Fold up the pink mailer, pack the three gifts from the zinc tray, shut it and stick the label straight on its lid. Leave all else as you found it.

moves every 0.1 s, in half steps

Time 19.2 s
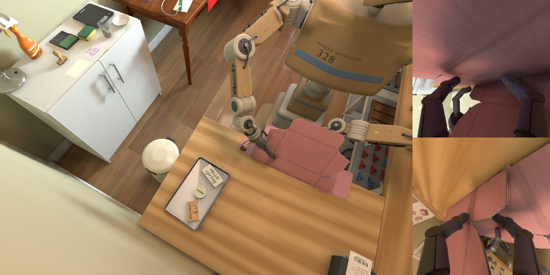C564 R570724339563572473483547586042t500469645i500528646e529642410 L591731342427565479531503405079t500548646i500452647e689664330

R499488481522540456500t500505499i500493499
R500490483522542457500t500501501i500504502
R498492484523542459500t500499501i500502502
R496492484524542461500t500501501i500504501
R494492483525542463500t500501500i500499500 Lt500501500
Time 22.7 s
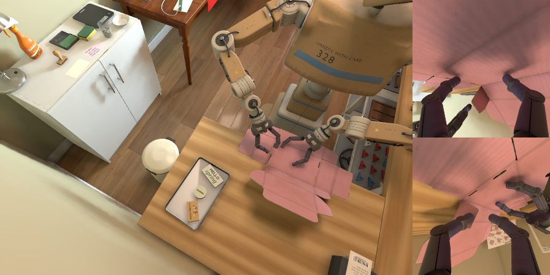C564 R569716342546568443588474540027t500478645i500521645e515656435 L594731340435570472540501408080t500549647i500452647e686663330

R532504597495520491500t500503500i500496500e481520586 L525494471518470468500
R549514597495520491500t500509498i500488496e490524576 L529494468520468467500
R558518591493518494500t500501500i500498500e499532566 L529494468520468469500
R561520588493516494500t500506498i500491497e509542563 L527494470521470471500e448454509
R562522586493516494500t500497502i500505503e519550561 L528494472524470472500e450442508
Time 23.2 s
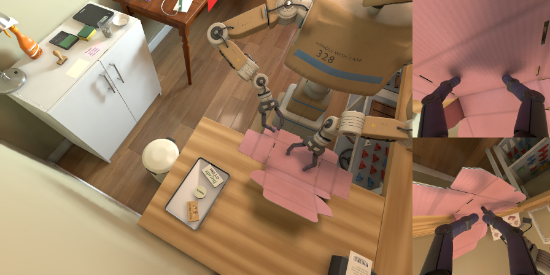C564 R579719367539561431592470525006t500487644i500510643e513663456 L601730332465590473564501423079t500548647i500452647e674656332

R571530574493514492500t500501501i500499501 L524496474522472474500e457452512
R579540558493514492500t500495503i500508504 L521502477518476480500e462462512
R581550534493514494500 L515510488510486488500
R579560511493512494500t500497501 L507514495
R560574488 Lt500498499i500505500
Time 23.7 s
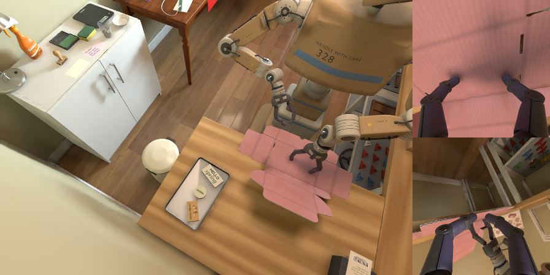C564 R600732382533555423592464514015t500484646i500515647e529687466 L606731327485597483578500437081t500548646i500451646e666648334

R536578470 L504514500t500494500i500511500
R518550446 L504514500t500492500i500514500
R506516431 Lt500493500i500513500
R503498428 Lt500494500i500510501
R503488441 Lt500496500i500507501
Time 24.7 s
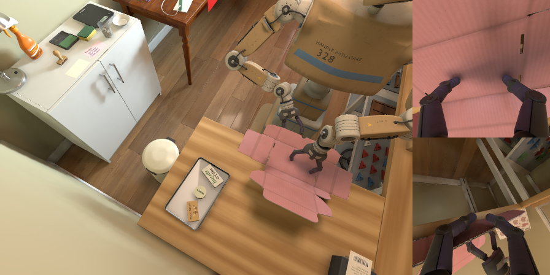C564 R606734365532556423592461509016t500483646i500516647e534692449 L606731327486597483578500437079t500548645i500452645e666648334

R504442477513506495500 Lt500499501i500502501
R501448468513508495500t500501500
R493456460515508494500
R486466456516508496500
R477476451515508501500t500502499
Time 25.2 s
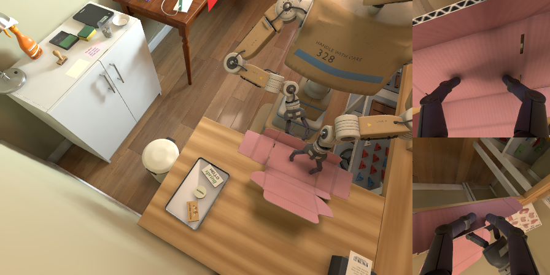C564 R605721356529564429589455496016t500483646i500516647e532683433 L606731326486597482578500438079t500548646i500452645e666648335

R475486452516506503500 Lt500499500
R480494458514504503500
R488496474 Li500501501
Rt500497502
R497496497501502502500t500496502
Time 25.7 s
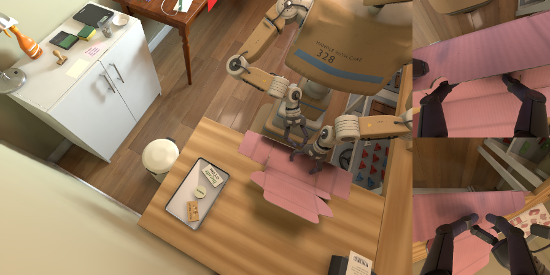C564 R601720348526570434589457490012t500487645i500516647e534677423 L606731326485597482578500438079t500548646i500452645e666648334

Rt500495502
Rt500494502
R501500504498498501500
R507500525491496499500t500493502
R508504550485492499500t500491502i500502500
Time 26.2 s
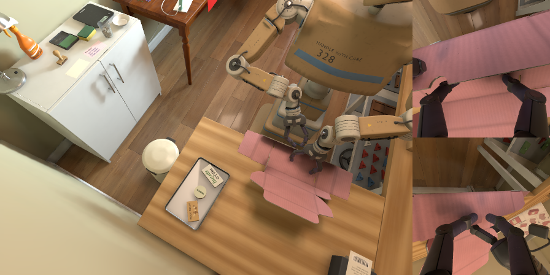C564 R601720348526570433590457490014t500486645i500516647e533679425 L606731326485597482578500438079t500548646i500452646e666648334

R493516573481488501500
R473526583481490501500t500490501i500504500
R453516575496504491500e457496612
R442498562512520476500t500498500i500505500e452460571
R443484547523528466500t500502499
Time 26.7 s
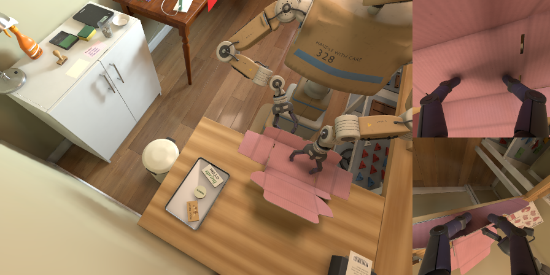C564 R593723368531563429586449492030t500474647i500520647e523680451 L606731326485597482578500438079t500548646i500453645e666648334

R445480540530532461500t500500499i500505500
R445480536532534460500
R444480534532534460500
R442488522531536463500
R440496510532536465500
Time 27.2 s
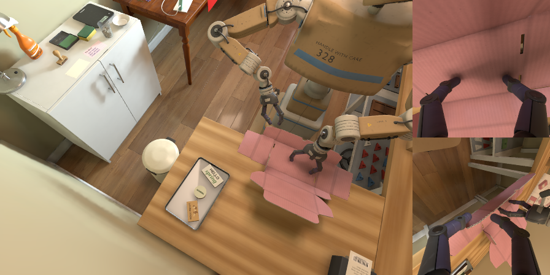C564 R578719377534569436558431456034t500474646i500525647e513664460 L606731326485597482578500438079t500548646i500453645e666648334

R437502502533538464500
R443508496532538465500
R467518485530538467500
R496524474528534472500
R527520469518522485500
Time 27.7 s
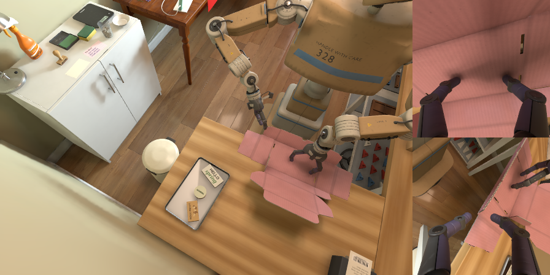C564 R565724374537576446510439421035t500474646i500525647e512661458 L606731326485597482578500438079t500548646i500453645e666648334

R540508466509510495500
R527492458
R507478450501498502500e506492447
R502470444499496503500e506484442
R508466437499494503500
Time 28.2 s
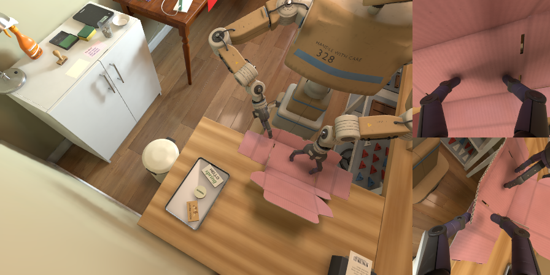C564 R570722362537577448506442419036t500473646i500525647e515662443 L606731326485597482578500438079t500548646i500453645e666648334

R524470438502488506500
R541478444504482509500
R557488457504474511500
R565496469506468515500t500502500
R570504487506468515500
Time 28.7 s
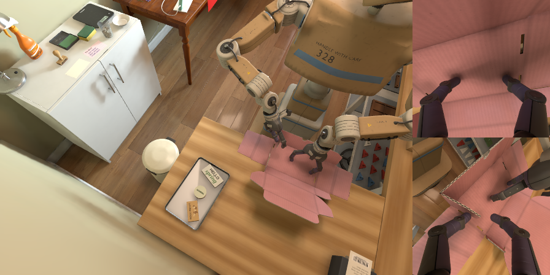C564 R580718349539581457524446420036t500473646i500525647e523658421 L606731326485597482578500438079t500548646i500453645e666648334

R572512503505468513500
R563518515504474511500
R548518520504480509500
R527512515502488506500
R511502507
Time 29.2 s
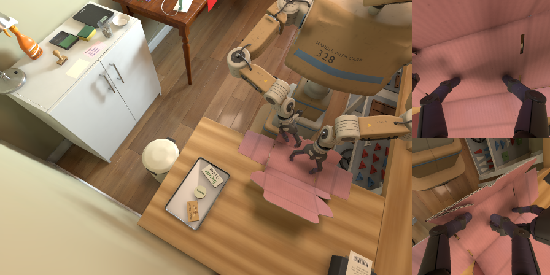C564 R595722351539587470549453427034t500475646i500525647e532658411 L606731326485597482578500438079t500548646i500452646e666648334

hold
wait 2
Rt500499499
R503498501
hold
Rt500499500
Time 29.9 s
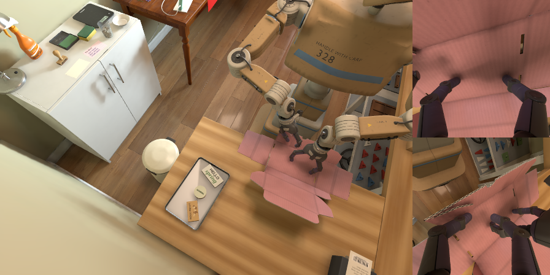C564 R596722352539587470549453427034t500474645i500525647e532658411 L606731326485597482578500438079t500548646i500452646e666648334

Rt500499501
hold
Rt500498501
hold
R490490497
R469476490
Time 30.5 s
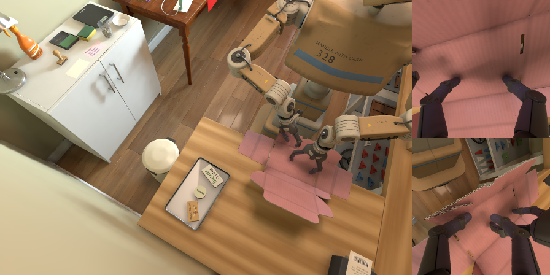C564 R596722352539587470549453427035t500474646i500525647e532658411 L606731326485597482578500438079t500548646i500452646e666648334

R447468494
R429470510
R420474526496500501500t500497500i500504500e451478552
R412476539487500505500t500498500e443484575
R411486548483498506500t500495500i500506500e443492592
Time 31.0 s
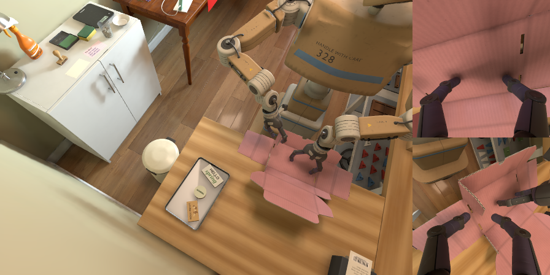C564 R575714355538586466550450429040t500471646i500528647e520652423 L606731326485597482578500438079t500548646i500452646e666648334

R412502556483498506500
R414516560486500507500t500495500i500506500
R414524562488500507500
R432536551491500504500t500497500
R458552531494500502500
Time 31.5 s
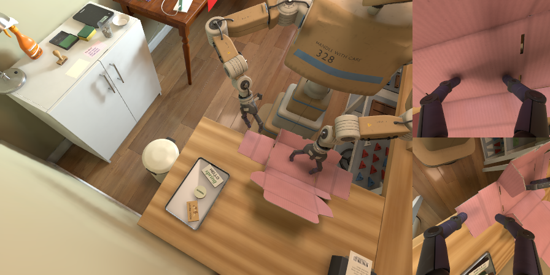C564 R552719370534583456553444436053t500465646i500534647e510653451 L606731326485597482578500438079t500548646i500453645e666648334

R481564511
R499566496
R513550484
R522526479
R522496479
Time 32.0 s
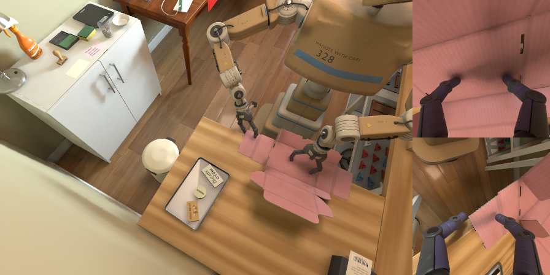C564 R552734368533583455553444436054t500464646i500535647e513660450 L606731326485597482578500438079t500548646i500453646e666648334

R517466483498500501500
R512444487497500499500e494474489
R509430490498500494500
R514422486497500493500
R519424482497500493500
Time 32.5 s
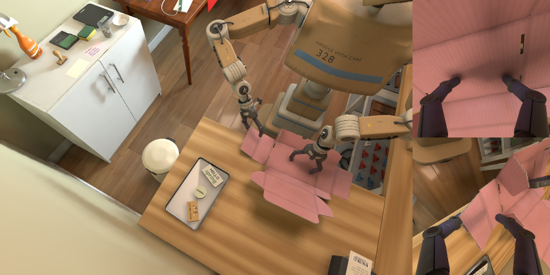C564 R555720364536581453551441438055t500463646i500535647e511654447 L606731326485597482578500438079t500548646i500453645e666648334

R526428478497500493500
R534434470498500494500
R542440465496500495500
R548448463
R552454461t500502499
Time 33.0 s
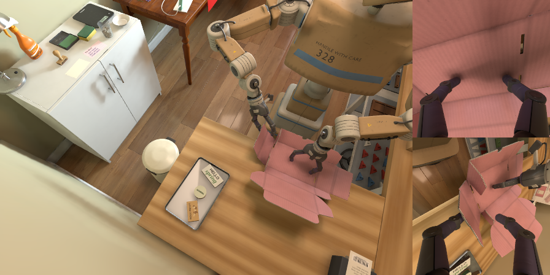C564 R564703356539578451548437439055t500463646i500535647e512650438 L606731326485597482578500438079t500548646i500453645e666648334

R557462457501500502500
R550464462501500504500
R535456474501500504500t500502500
R519448489t500502500e509462473
R504444500
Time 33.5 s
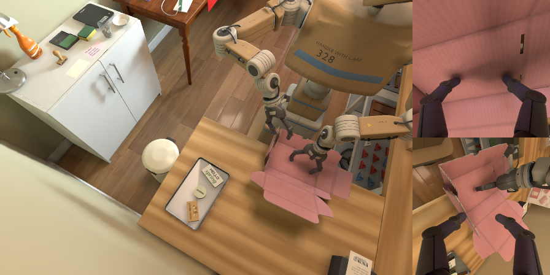C564 R574692348538579452549439438054t500464646i500535647e517643425 L606731326485597482578500438079t500548646i500452645e666648334

R502462499499490509500t500499500i500488499
R505498492496474523500
R510524486492462531500i500487500
R510532486490458536500t500504500i500497499
R511534485490458536500t500516497i500484494
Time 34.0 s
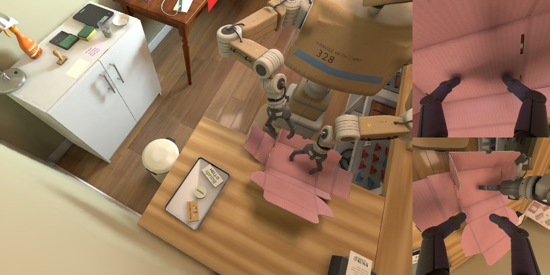C564 R575692345532584456574449457042t500464646i500522647e521638418 L606731326485597482578500438079t500548646i500453645e666648334

R513538484489456534500t500510500i500496500
R515544484489454532500t500510501
R518550485490452530500t500502500i500497500
R522554483491450527500t500516495i500476490
R522554483492450524500t500504501i500501501
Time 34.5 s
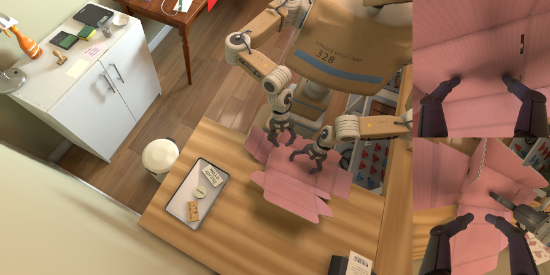C564 R578704341526588460595469495020t500478645i500515645e528640410 L606731326485597482578500438079t500548646i500453646e666648334

R523556483489450523500
R524558485489450523500t500496503
R522558485490450525500
R522558483490450525500
R518554487493460520500e536512476
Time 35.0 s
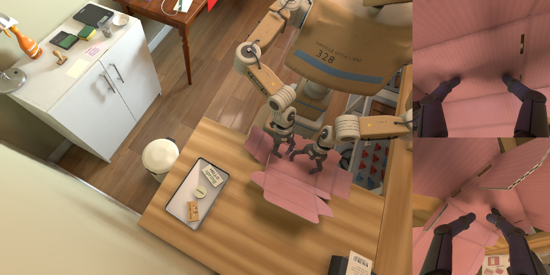C564 R585722336524591466588494546019t500482646i500517647e537645402 L606731326485597482578500438079t500548646i500452646e666648334

R511546494495478510500e524514485
R504534500497492503500
R503522501
R501512502
R501510502
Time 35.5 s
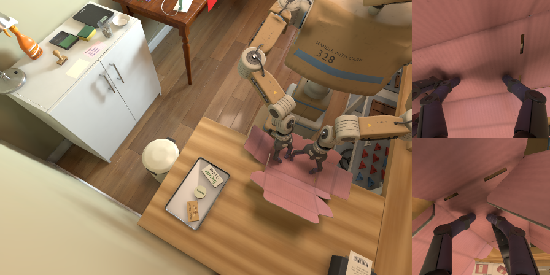C564 R586731335523591466583500556019t500482646i500517647e541649401 L606731326485597482578500438079t500548646i500452646e666648334

R501512504
hold
hold
L508484504e499474496
Rt500499501 L515456501501502502500e511448485
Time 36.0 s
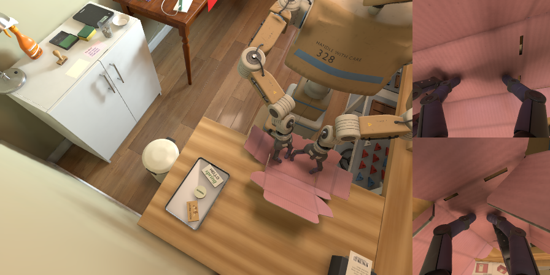C564 R586731335523591465583500555019t500482645i500518646e540649401 L606731326486597483578500438079t500548646i500452646e666646334

L531430491505500513500t500501500i500500501e562444462
Rt500498501i500500501 L555420486512496526500t500495500i500506500e614458444
L577428482519492538500t500489500i500512500
L586436478523488545500t500489500i500512500
L593456480526476541500t500489500i500512500
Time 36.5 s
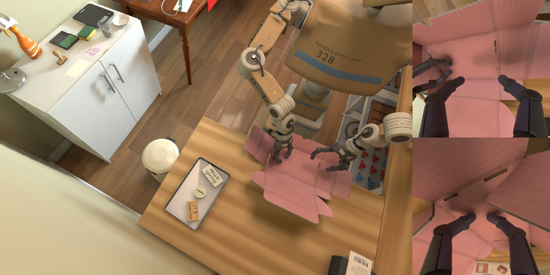C564 R586731335523591465583500556019t500482645i500518646e540649401 L619713323465593491578523442063t500540646i500460647e700638322

Rt500498502 L591478485530464536500t500489500i500512500
L582498491535456525500t500496500i500506499
L575512495537452518500t500486496i500521494
Ri500501501 L571518497538450516500t500496499i500505499
Rt500497501 L568520498535450514500t500486497i500518495e585510543
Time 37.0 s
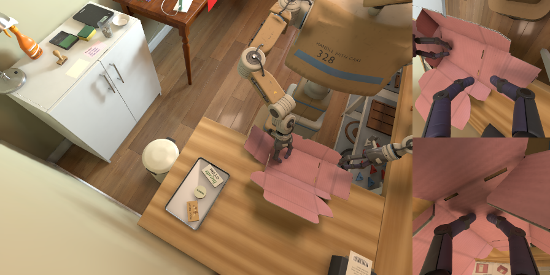C564 R586731335523591465583500555019t500482646i500518646e540649401 L643711320442582499581558492025t500523644i500481644e736646330

L567528507537448514500t500503502i500493503
L555538520537452512500
L526556541530462506500
Ri500502501 L501568559522470502500t500503501
Rt500497502 L474550557513482501500
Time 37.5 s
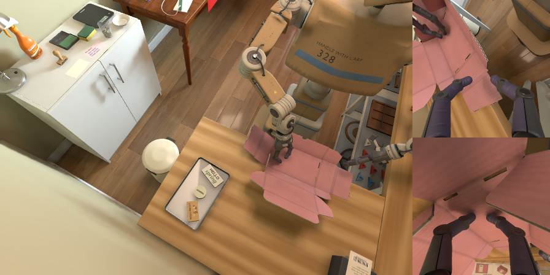C564 R586731335523591465583500555019t500482646i500517646e540649401 L653724328436577497570559541034t500526646i500475647e749651339

L457522540506492500500
L452494514
L454474492
L455460476500504500500
L453454471497506499500
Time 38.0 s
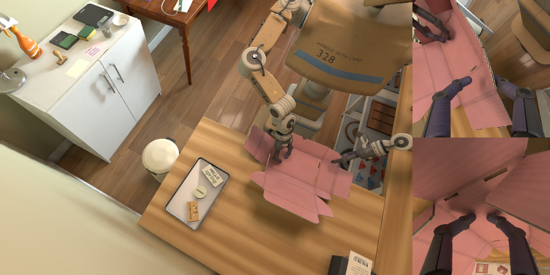C564 R586731335523591465583500555019t500482646i500518646e540649401 L641723329436577498569558544036t500527646i500475647e739654333

R501512504502500499500 L441458479497510497500e438480466
L430466494496514495500t500498499
Rt500496502i500502502 L428480514494526489500
L432492530491534486500t500497499
L442504545491534486500
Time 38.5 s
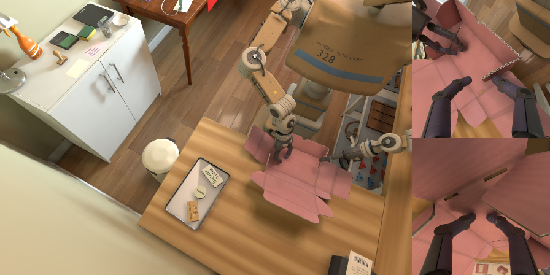C564 R586731335522591465583501555019t500482646i500518647e540649401 L626716329441581505578555530036t500528646i500475647e718650325

L453516556493532486500
Rt500495501i500503501 L471524558493528488500t500498500
L484526553495524491500
L496516529
L502504510499502498500
